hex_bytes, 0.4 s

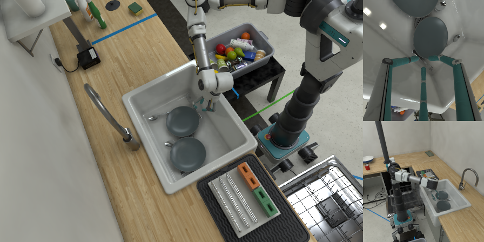R -62 1145 648, -38 91 13, -64 -37 68, 32, tips 0 -22 200, 19 11 200, -19 11 200. Base. Camera 1285, -13 89 44, 99 14 0

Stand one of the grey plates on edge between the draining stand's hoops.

90368CA2879981F3EBD1D800800800800800800800800800800800800
